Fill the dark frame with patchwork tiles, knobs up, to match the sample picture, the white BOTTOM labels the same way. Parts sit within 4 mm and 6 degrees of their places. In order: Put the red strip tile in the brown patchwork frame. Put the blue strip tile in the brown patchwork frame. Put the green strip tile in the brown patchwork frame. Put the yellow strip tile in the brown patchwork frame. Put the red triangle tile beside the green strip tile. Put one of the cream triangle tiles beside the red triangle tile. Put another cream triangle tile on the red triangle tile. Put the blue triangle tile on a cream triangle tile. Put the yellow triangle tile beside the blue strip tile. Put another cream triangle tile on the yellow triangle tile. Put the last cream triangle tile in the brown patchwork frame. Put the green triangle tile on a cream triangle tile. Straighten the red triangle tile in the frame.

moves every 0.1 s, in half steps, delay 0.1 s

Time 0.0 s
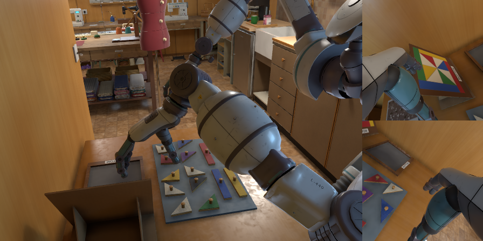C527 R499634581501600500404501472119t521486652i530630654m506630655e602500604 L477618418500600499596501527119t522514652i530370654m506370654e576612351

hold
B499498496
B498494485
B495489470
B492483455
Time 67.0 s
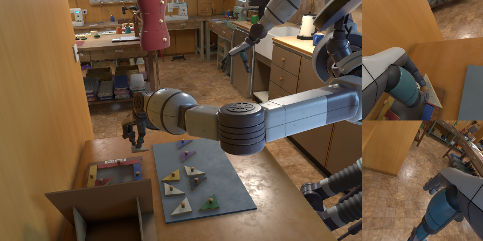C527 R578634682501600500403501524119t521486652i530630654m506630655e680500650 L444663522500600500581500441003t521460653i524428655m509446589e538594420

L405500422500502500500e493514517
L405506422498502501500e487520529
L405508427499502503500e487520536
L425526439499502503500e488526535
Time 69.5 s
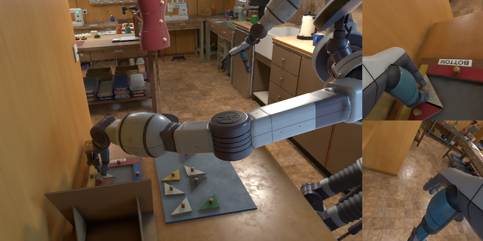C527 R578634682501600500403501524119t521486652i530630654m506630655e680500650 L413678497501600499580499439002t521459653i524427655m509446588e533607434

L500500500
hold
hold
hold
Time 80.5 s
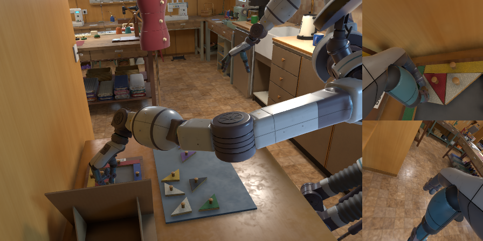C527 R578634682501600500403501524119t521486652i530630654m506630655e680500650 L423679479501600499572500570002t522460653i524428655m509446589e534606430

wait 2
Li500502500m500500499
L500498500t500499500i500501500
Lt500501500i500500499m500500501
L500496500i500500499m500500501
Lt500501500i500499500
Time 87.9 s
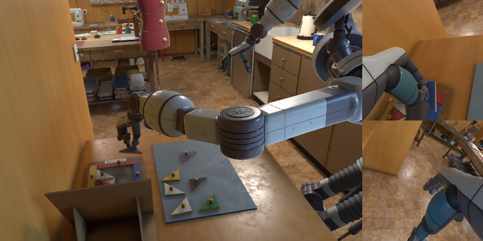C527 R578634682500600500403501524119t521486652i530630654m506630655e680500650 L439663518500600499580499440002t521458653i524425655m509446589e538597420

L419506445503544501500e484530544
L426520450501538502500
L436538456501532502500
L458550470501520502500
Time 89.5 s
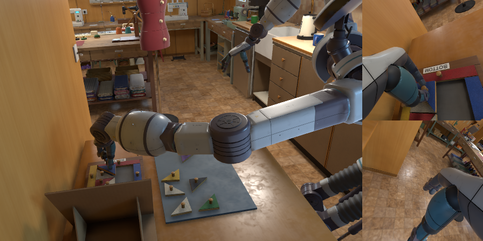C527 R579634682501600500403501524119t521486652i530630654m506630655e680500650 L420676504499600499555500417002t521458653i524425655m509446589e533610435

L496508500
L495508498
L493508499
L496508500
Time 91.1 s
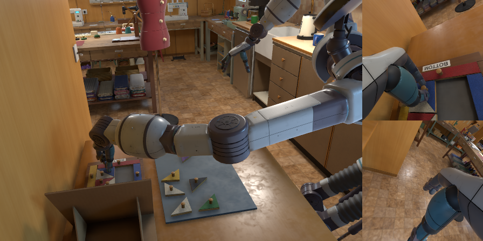C527 R578634682501600500403501524119t521486652i530630654m506630655e680500650 L418679504499600499555500417002t521458653i524425655m509446588e533612438

L500496500t500501500m500500501
Li500499500
L500498500t500501500i500499500
L500494500t500502500i500498500
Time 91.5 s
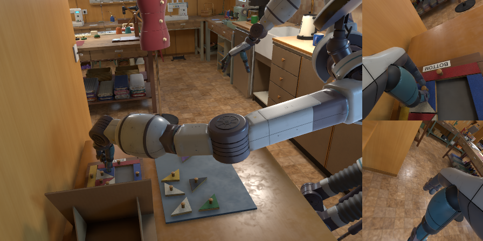C527 R578634682501600500403501524119t521486652i530630654m506630655e680500650 L418678504499600499555500417004t521459653i524424655m509446589e533612438

L500480500t500505500i499495500m500500501
L504464500501496497500t500505500m500500502
L522452496501486497500m500500503
L544448489502472499500
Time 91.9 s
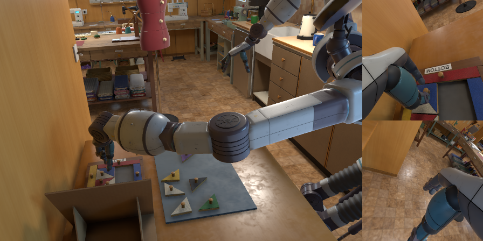C527 R578634682501600500403501524119t521486652i530630654m506630655e680500650 L419674504500600499557499418011t521464653i523420655m509446591e533610437

L563460487500460500500
L572478487502454499500e538458401
L577494488502450499500m499500501e538470414
L577500488502446499500e536484428
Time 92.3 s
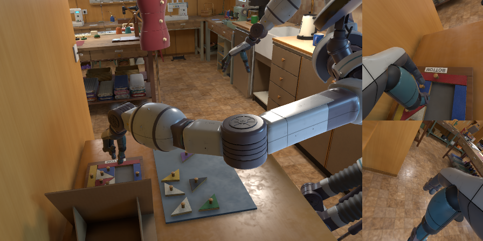C527 R579634681500600500403500524119t521486652i530630654m506630655e680500650 L432667502499600499578500437012t521465653i523419655m509446592e539602418

L580500489501442497500
L582500486499440498500
L584500485499440498500
L585500487499440498500
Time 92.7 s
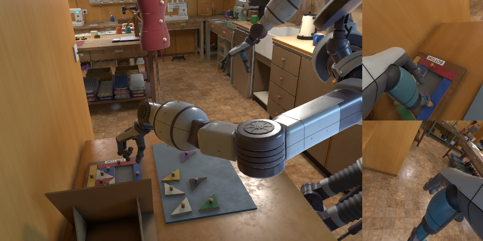C527 R578634682500600500403501524119t521486652i530630654m506630655e680500650 L451667499499600500598501479012t521465653i523419655m508446593e548600402

L585500487499438498500e509496487
L585502487497438499500e503498496
L587502486496438497500e497500504
L587504486498438496500e494508510
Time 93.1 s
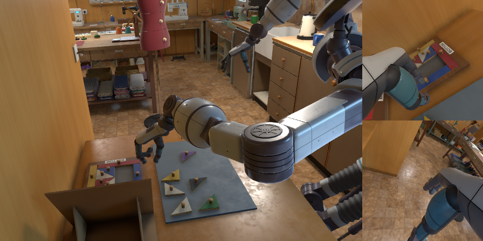C527 R578634682501600500403501524119t521486652i530630654m506630655e680500650 L466666496498600501598502517012t521465653i523419655m508446593e550600400

L581506487498442496500e490508516
L570512487496448496500e487510520
L555520490496462496500e487510520
L538530495497478495500
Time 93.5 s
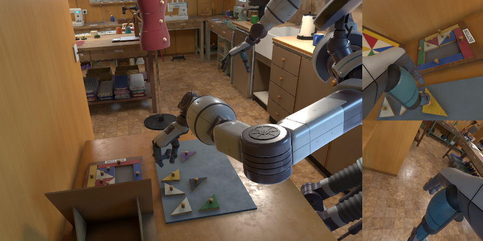C527 R579634682501600500403501524119t521486652i530630654m506630655e680500650 L482668493498600501584501554012t521465653i523419655m508446593e549602401

L521528498498492496500
L511516499
hold
hold
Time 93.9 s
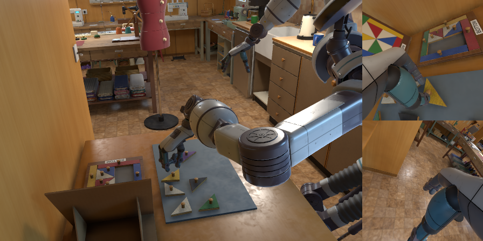C527 R578634682501600500403501524119t521486652i530630654m506630655e680500650 L486672493499600500581501558012t521465653i523419655m508446593e549604401

hold
L497508499
L499518498
L499528498
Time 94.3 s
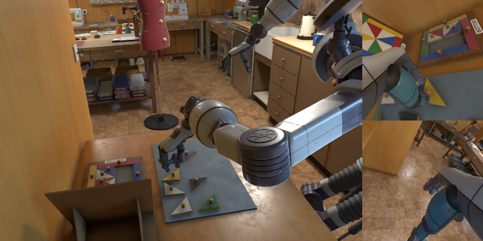C527 R578634682501600500403501524119t521486652i530630654m506630655e680500650 L486674492500600500581500558012t521465653i523419655m508446593e549605402

L499528498
L499524498
L500518500
L500510500
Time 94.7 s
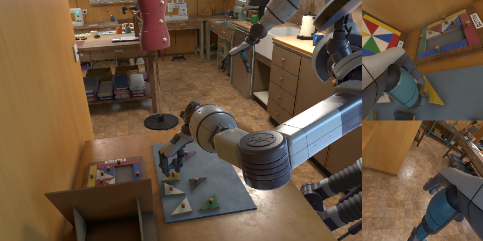C527 R578634682501600500403501524119t521486652i530630654m506630655e680500650 L486679492500600500581500558012t521465653i523419655m508446593e549607402

hold
L500500500
hold
Lt500499500i500503500
Lt501495500i501506500
Li501506500
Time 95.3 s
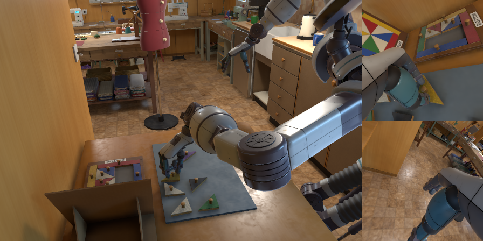C527 R578634682501600500403501524119t521486652i530630654m506630655e680500650 L486679492500600500581500558011t521465653i523420655m508446593e549607402

Lt500496500i501506500
Lt500496500i501506500
Li501506500
Lt500499500i500503499
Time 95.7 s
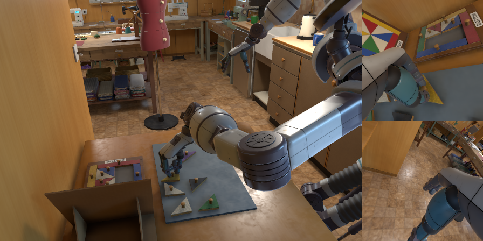C527 R578634682501600500403501524119t521486652i530630654m506630655e680500650 L486679492500600500581500558003t522459653i524427656m508446593e549607402

Lt500499499i500503498m501500498
Lm501500497
Li500502499m500500496
hold
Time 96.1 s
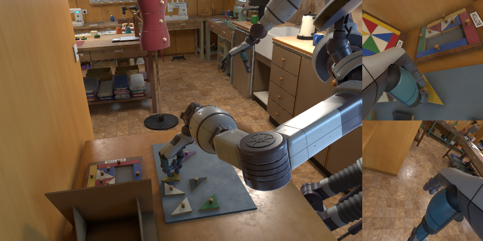C527 R578634682501600500403501524119t521486652i530630654m506630655e680500650 L486679492500600500581500558003t521460653i524428655m509446591e549607402

hold
L500482500
L497460499e500480496
L485438496500508500500e502464490
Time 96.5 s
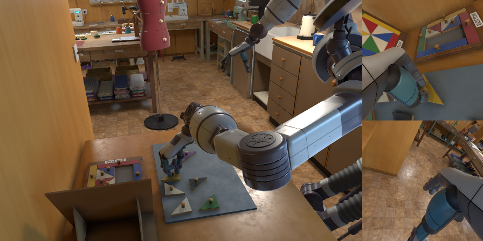C527 R578634682501600500403501524119t521486652i530630654m506630655e680500650 L486678492500600500581500558003t521460653i524428655m508446589e549607402

L470434495499520498500
L451446491500538500500
L438464488502550499500
L434482484502556499500
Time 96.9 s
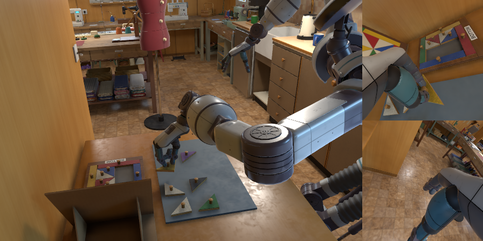C527 R579634682500600500403501524119t521486652i530630654m506630655e680500650 L480666492500600499589500546003t521460653i524428655m508446589e550600399

L432492485503558501500e524488468
L433498487503558501500e521492474
L433500487503558501500e515494481
L433502487504558503500e513496485
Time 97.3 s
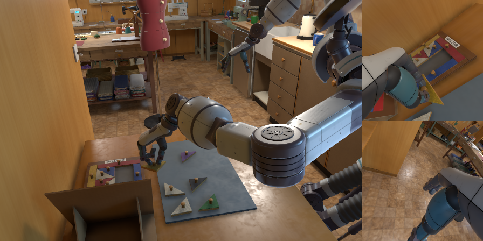C527 R578634682500600500403501524119t521486652i530630654m506630655e680500650 L467664489501600499600499508003t521460653i524428655m508446589e554598394

L432502485504558503500
L433500487504558503500
L433502487504558500500
L433506487504556500500
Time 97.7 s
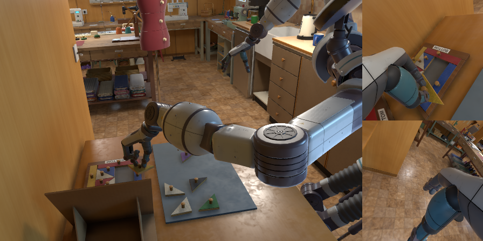C527 R578634682501600500403501524119t521486652i530630654m506630655e680500650 L451664485501600498592499462003t521460653i524428655m508446589e554598394

L435514486503554501500
L443526488504546503500e472524538
L451538491503534501500e475524539
L468544494501518502500
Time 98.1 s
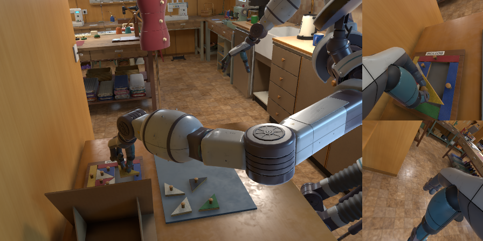C527 R578634682501600500403501524119t521486652i530630654m506630655e680500650 L440666483501600499575499434003t521460653i524428655m508446589e550601400

L483540497
L495526498
hold
hold
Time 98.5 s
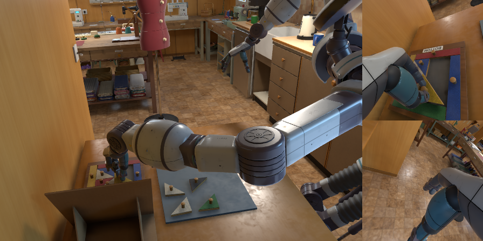C527 R578634682501600500403501524119t521486652i530630654m506630655e680500650 L435674482500600500570500428003t521460653i524428655m508446589e547605404

hold
L500502500
L504504503496502504500
L505508506490502507500
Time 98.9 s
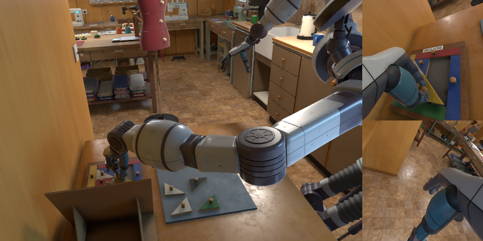C527 R578634682501600500403501524119t521486652i530630654m506630655e680500650 L435674482500600500570500428003t521460653i524428655m508446589e547605404

L504508504490500507500
L502510504
L500512500
L500512500
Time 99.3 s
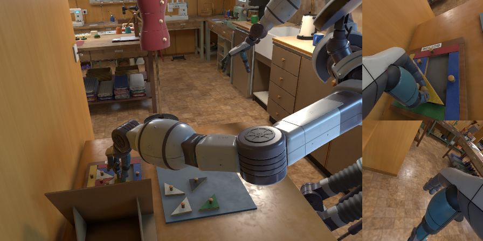C527 R579634682501600500403501524119t521486652i530630654m506630655e680500650 L436676483496600494570499428003t521460653i524428655m508446589e547605404

L499510498
L499508498
L497508499
L497508499
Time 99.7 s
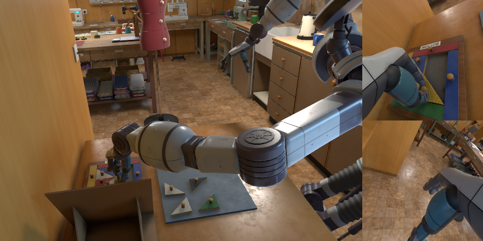C527 R578634682501600500403501524119t521486652i530630654m506630655e680500650 L436678482496600494570499428003t521460653i524428655m508446589e547606404

L500508500
L500508500
L500506500
L500500500
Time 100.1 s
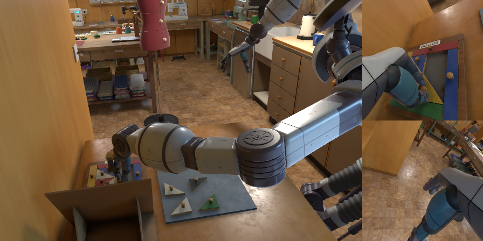C527 R578634682501600500403501524119t521486652i530630654m506630655e680500650 L436679483496600494570499428003t521460653i524428655m508446589e547606404

hold
L500500500
hold
hold
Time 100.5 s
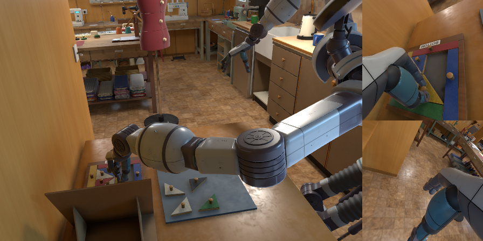C527 R578634682501600500403501524119t521486652i530630654m506630655e680500650 L436679482496600494570499428003t521460653i524428655m508446589e547606404

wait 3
L500498500
hold
L502500499
L502502499
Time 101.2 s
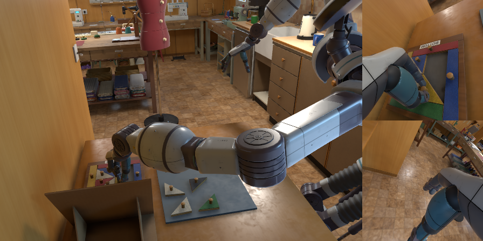C527 R578634682501600500403501524119t521486652i530630654m506630655e680500650 L436679482496600494570499428003t521460653i524428655m508446589e547606404

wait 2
Li500501500m500500499
Lt500499500m500500499
L500498500t500501500i500499500m500500501
Lm500500501
L500496500t500501500i500499500
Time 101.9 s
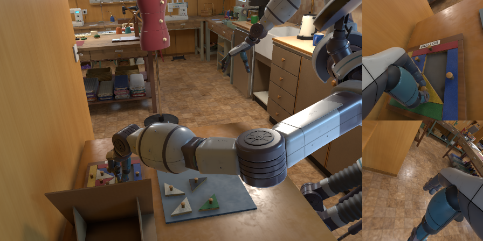C527 R578634682501600500403501524119t521486652i530630654m506630655e680500650 L436679482496600494570499428004t521461653i524427655m508446589e547606404

L500494500502498499500t500501500i500499500
L499482498506498495500t500503500i499497500
L502468495512498492500t500504500i499495500
L521450485510492493500i499494500m500500502
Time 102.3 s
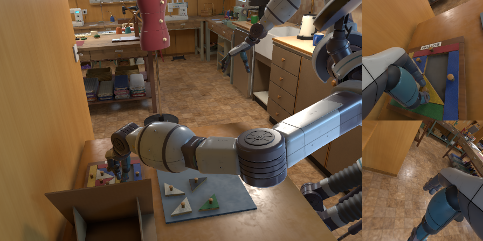C527 R578634682501600500403501524119t521486652i530630654m506630655e680500650 L436676482499600498570499429009t521464653i524424655m508445589e548606403

L547444472504482498500t500501500i499495500
L576456455500468500500m500500502e561462416
L599478444499458498500m500500502e578466405
L609494437499454498500e587474405
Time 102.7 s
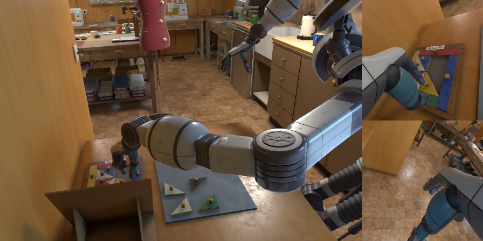C527 R578634682500600500403500524119t521486652i530630654m506630655e680500650 L450667474500600500583500445012t521465653i523420655m508445592e559599388

L609500437499452498500
L610502438501452497500
L608500439501452497500
L610502438499450498500
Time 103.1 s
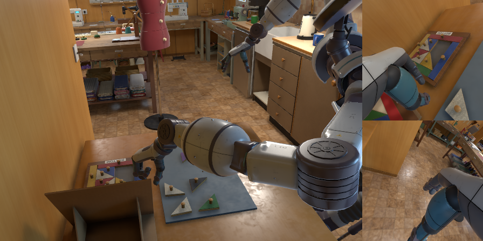C527 R578634682500600500403501524119t521486652i530630654m506630655e680501650 L470667463500600501596500472012t521465653i523419655m508445592e573598375

L606502438499452498500
L594508446498458496500e564486462
L576516455498466496500
L550526470498480496500
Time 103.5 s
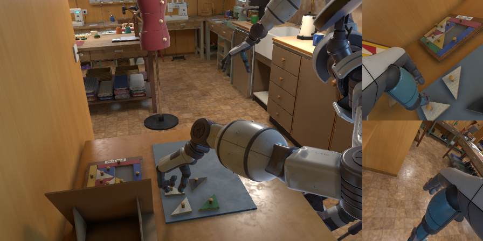C527 R579634682500600500403500524119t521486652i530630654m506630655e680500650 L492668450499600501600501507012t521465653i523419655m508445592e592595363

L531534482498492496500
L512522492
hold
hold
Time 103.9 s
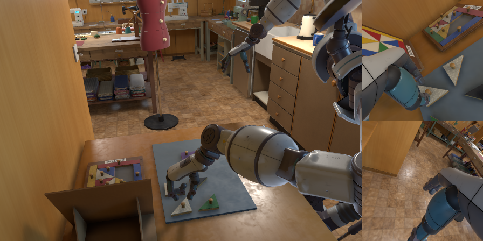C527 R578634682501600500403501524119t521486652i530630654m506630655e680500650 L497672448500600501599500510012t521465653i523419655m508445592e595596361

hold
L500508500
L499516498
L498524496
L496526497
